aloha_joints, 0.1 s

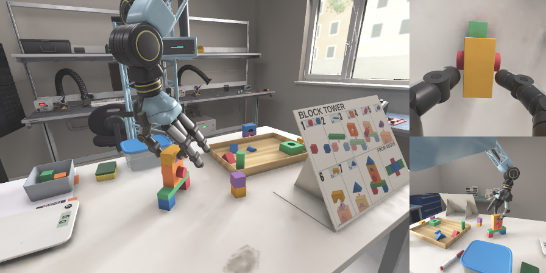R joints -37 66 -41 110 69 53 -112, 586 83 156, -23 15 -96, 48 87 2, 42, tips 0 -34 176, 30 102 173, 0 32 178, -30 99 174. Torso joints 866. Camera 1123 102 376, -93 15 -32, 17 99 -4
[-0.648, 1.155, -0.720, 1.927, 1.210, 0.931, -1.952, 0.28, 0.000, -0.034, 0.176, 0.030, 0.102, 0.173, 0.000, 0.032, 0.178, -0.030, 0.099, 0.174, 0.866]

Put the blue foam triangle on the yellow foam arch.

[-0.648, 1.156, -0.720, 1.927, 1.210, 0.931, -1.951, 0.31, 0.000, -0.037, 0.176, 0.030, 0.121, 0.161, 0.000, 0.035, 0.178, -0.030, 0.116, 0.164, 0.867]
